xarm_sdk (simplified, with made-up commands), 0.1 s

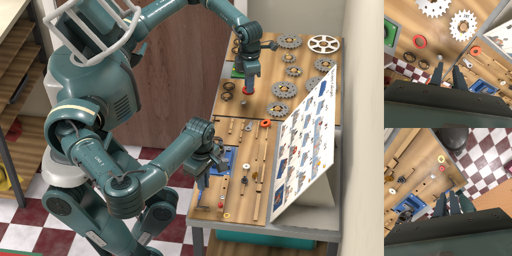R 383 -195 94, 0 0 -100, -45 -89 0, 10. L 466 242 112, -1 -1 -100, 33 -94 0, 24. Base. Camera 630 -1411 1428, -16 73 -67, 98 17 -5
right.set_servo_cartesian([382.8, -194.7, 93.6, -179.9, 0.3, -26.8])
right.set_gripper_position(74)
left.set_servo_cartesian([466.5, 241.8, 112.0, 179.8, 0.6, 19.3])
left.set_gripper_position(185)
base.move(0.0, 0.0, 0.0)

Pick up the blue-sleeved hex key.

right.set_servo_cartesian([380.8, -209.7, 75.6, -179.9, 0.3, -5.8])
right.set_gripper_position(76)
left.set_servo_cartesian([466.5, 241.8, 111.8, 179.8, 0.6, 19.3])
